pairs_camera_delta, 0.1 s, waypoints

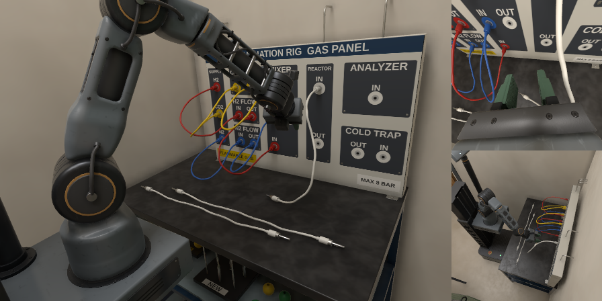R 181 -81 818, 37 29 88, 92 5 -40, 37. Base. Camera 485, -10 -93 -35

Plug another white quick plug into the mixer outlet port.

position x=-10 y=+53 z=+3 rotation rx=-5.0 ry=-4.6 rz=-3.6 | base forward=+0 left=+0 turn_left=+0.0
